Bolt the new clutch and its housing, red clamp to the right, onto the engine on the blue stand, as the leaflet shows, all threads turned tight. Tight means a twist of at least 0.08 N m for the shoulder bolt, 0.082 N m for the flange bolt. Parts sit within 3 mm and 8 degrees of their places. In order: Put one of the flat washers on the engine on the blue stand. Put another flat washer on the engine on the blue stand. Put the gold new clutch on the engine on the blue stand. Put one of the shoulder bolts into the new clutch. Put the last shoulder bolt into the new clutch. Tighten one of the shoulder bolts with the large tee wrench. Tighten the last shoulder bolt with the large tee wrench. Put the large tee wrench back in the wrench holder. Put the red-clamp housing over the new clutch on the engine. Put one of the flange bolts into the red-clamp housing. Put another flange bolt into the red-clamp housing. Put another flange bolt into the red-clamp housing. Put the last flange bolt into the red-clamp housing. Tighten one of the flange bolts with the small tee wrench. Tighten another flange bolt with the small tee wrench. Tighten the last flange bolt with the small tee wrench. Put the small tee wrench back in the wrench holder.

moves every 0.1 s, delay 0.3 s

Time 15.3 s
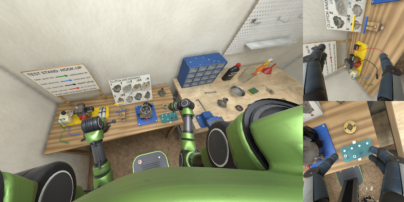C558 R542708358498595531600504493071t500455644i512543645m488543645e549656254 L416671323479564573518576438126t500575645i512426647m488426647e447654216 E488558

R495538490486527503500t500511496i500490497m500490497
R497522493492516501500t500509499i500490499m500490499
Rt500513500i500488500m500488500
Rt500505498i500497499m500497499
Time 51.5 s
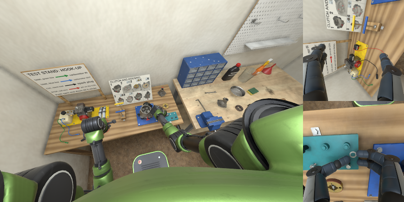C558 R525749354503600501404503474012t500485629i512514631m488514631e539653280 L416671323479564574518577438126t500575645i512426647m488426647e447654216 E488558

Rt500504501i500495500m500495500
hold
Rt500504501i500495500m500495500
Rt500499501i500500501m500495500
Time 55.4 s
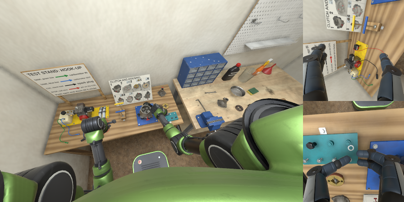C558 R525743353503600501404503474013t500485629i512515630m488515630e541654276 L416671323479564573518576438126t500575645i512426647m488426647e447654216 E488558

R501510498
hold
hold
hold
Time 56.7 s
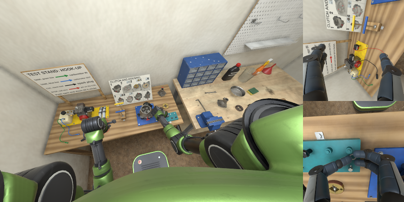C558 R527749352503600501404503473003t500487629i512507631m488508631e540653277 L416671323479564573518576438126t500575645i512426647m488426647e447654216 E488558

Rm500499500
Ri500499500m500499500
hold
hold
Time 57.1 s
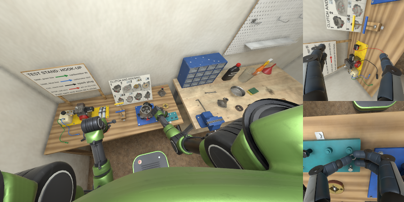C558 R527749352503600501404503473003t500488629i512508630m488508630e540653277 L416671323479564573518576438126t500575645i512426647m488426647e447654216 E488558

hold
R500498499
R501495499
R501491499
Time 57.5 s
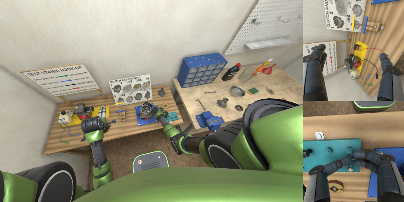C558 R527749352503600501404503473003t500488629i512508630m488508630e540653277 L416671323479564573518576438126t500575645i512426647m488426647e447654216 E488558

R501487499
R500485499
R500484500
R500486500
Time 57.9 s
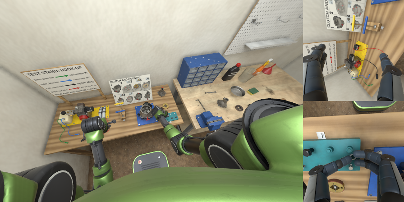C558 R527747351503600501404503473003t500488629i512508630m488508630e541654276 L416671323479564573518576438126t500575645i512426647m488426647e447654216 E488558

R500490499
hold
R500498499
hold
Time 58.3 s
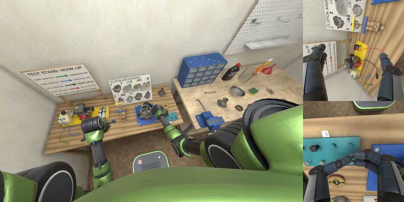C558 R527742352503600501404503473003t500488629i512508630m488508630e542654274 L416671323479564574518576438126t500575645i512426647m488426647e447654216 E488558

hold
R498496500500497500500
R495491501500494501500
R489483503500488501500
R483477505500483501500
R479472505501478501500
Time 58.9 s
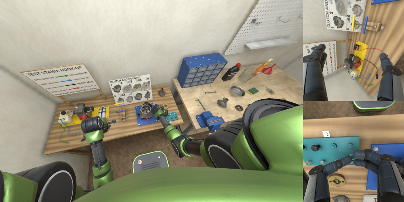C558 R526741352503600501404503472003t500488629i512508630m488508630e542654274 L416671323479564573518576438126t500575645i512426647m488426647e447654216 E488558

R477469505501476502500
R477468506501475502500
R477467506500475502500
R477468507501475502500
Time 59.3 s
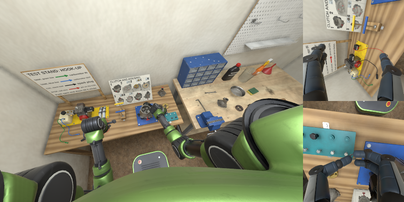C558 R521735353502600501410502456003t500488629i512508630m488508630e542655271 L416671323479564573518576438126t500575645i512426647m488426647e447654216 E488558

R477468506501476502500
R477468506501476502500
R476468506501476502500
R475471507501475502500
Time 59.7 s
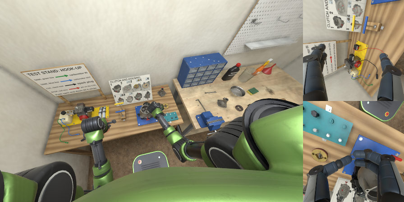C558 R512723356499600502430501429003t500488629i512508630m488508630e543655268 L416671323479564573518576438126t500575645i512426647m488426647e447654216 E488558

R473476507502475501500
R470483508502475501500
R467489509502475502500
R464494510502475502500
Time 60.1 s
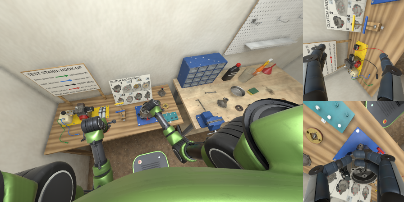C558 R505713358497600502449500414003t500488629i512508630m488508630e543655268 L416671323479564573518576438126t500575645i512426647m488426647e447654216 E488558

R462497511502476502500
R462499510503476502500
R463499510503476502500
R469499508502479501500
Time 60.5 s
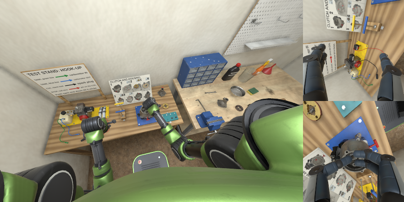C558 R494709361495600503477502403003t500488629i512508630m488508630e541655271 L416671323479564573518576438126t500575645i512426647m488426647e447654216 E488558

R476499507502484501500
R486499504501491501500
hold
hold
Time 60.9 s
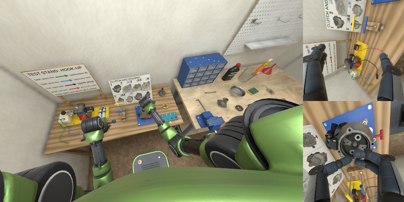C558 R481709365493600504505504400003t500488629i512508630m488508630e537653275 L416671323479564573518576438126t500575645i512426647m488426647e447654216 E488558

hold
hold
R501505498
R501510498501500501500
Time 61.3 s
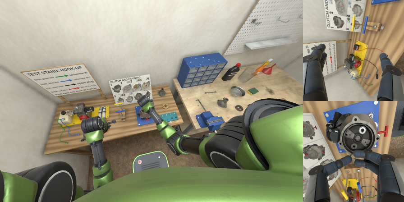C558 R478709366492600504512505401003t500488629i512508630m488508630e536653277 L416671323479564574518576438126t500575645i512426647m488426647e447654216 E488558

R501516498
R501518498501501501500
R502518498
R501516499
R501512499
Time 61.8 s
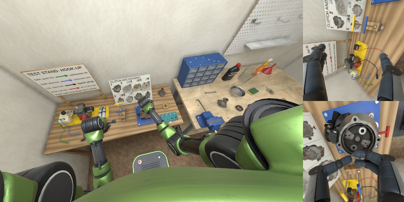C558 R478711366491599505512506401003t500488629i512508630m488508630e536653276 L416671323479564573518576438126t500575645i512426647m488426647e447654216 E488558

R501508500
R501505499
hold
hold
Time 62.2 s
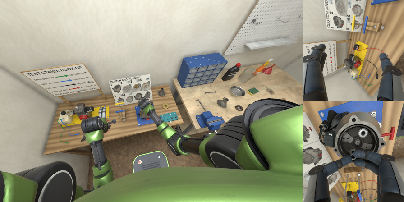C558 R478717366491599505511506401003t500488629i512508630m488508630e536653276 L416671323479564573518576438126t500575645i512426647m488426647e447654216 E488558

R499500499
R499500500501500501500
hold
R499500499
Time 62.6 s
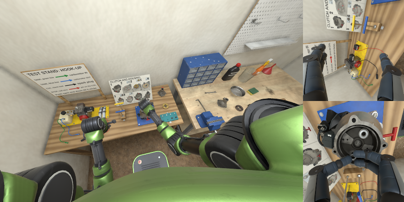C558 R478719366491599505511506401003t500488629i512508630m488508630e536653276 L416671323479564574518576438126t500575645i512426647m488426647e447654216 E488558

hold
hold
Rt500501500
Rt500499500i500502500m500502500
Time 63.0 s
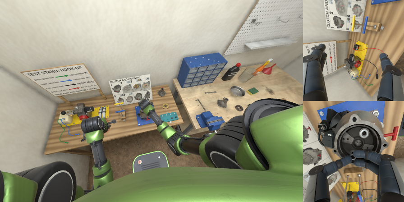C558 R478718366490599505511507401003t500488629i512508630m488508630e536653276 L416671323479564573518576438126t500575645i512426647m488426647e447654216 E488558

Rt500497500i500506500m500505500
R500500499i500507500m500507501
Rm500507501
Rt500498501m500507502
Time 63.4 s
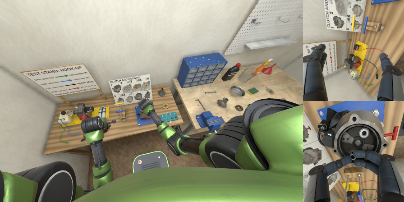C558 R477718366490599505512507401003t500488629i512508630m488508630e536653276 L416671323479564573518576438126t500575645i512426647m488426647e447654216 E488558

Rm500506502
Rt500498501m500505502
Rm500504502
hold
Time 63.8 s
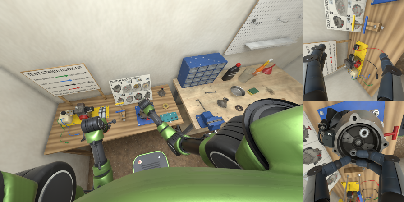C558 R477718366490599505511507401011t500486629i512514630m488513629e536653276 L416671323479564574518576438126t500575645i512426647m488426647e447654216 E488558

Rt500498501
hold
Rm500502501
hold
Rm500501501
R501497499t500497501
R501492499
R500483499t500498501m500500501
R500476499t500501500m500499500
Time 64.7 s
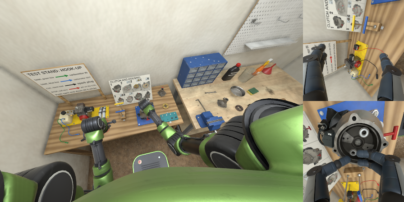C558 R477718366490599505511507401014t500484629i512515630m488516631e536653276 L416671323479564574518576438126t500575645i512426647m488426647e447654216 E488558

R500475499m500498499
R501479499
R501487499
hold
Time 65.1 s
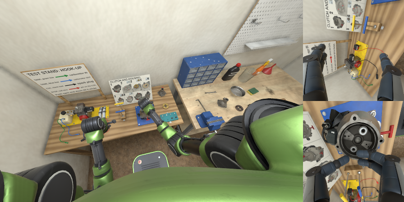C558 R477713366490599506511507401015t500483630i512515630m488516632e536653275 L416671323479564573518576438126t500575645i512426647m488426647e447654216 E488558

hold
hold
B501500500
B508499500
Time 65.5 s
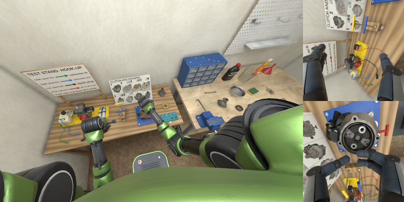C558 R477709366490599506511507401014t500484630i512515630m488515631e536653275 L416671323479564573518576438126t500575645i512426647m488426647e447654216 E488558

B521498500
B533497500
B539496500
B537496500
B528497500
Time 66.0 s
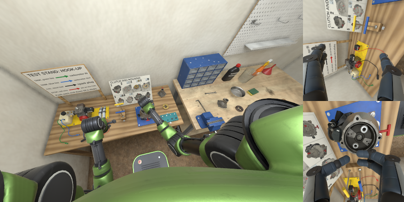C558 R477708367490599506511508401014t500484630i512515630m488515631e536653279 L416671324479564574518577439126t500575645i512426647m488426647e447654219 E488558

B514499500
hold
hold
hold
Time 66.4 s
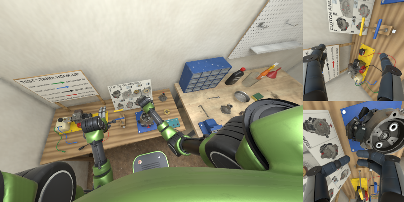C559 R478710364490599505511506401014t500484630i512515630m488515631e537653271 L416672321479565573518576437126t500575645i512426647m488426647e448654211 E488558

hold
hold
hold
hold
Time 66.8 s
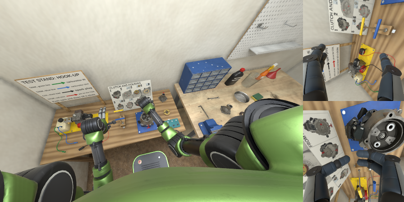C558 R477708366490599506511508401014t500484630i512515630m488515631e537654277 L416671323479564574518577439126t500575645i512426647m488426647e447654217 E488558

R501498498
hold
hold
hold
